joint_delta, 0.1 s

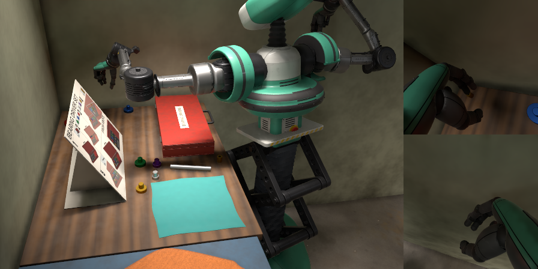R joints -53 68 125 139 99 -115 47, 240 -398 360, -1 -1 -100, 89 -45 0, 26, tips 15 26 124, 23 67 125, 6 67 125, -10 40 66, -21 39 60. L joints 90 81 -80 96 59 -58 46, 577 485 156, 11 5 -99, -92 -38 -12, 36, tips 15 -21 124, 24 -72 125, 6 -72 125, -10 -40 66, -21 -39 60. Torso joints 221. Base. Camera -930 904 810, 73 -45 -51, -50 -86 3

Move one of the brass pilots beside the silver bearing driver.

R500500500500500500500501t500500500i500500500m500500500r500500500l500500500 L468497492435477555512501t500500500i500500500m500500500r499500500l501500500 B500500500
